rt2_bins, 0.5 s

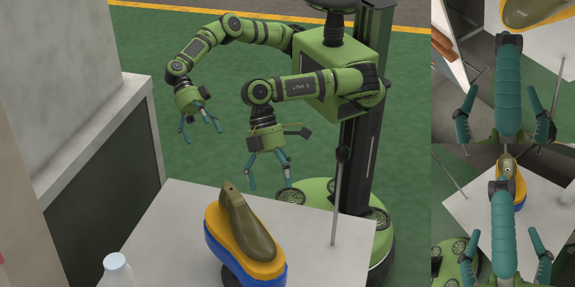R 581 154 970, -3 90 -44, 88 23 42, 102. L 533 480 1005, 6 56 -83, 4 -83 -56, 102. Camera 1003 1284 1839, -29 -74 -60, -91 41 -6

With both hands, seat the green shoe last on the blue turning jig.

0 128 128 128 128 128 128 0 128 128 129 128 128 128 0
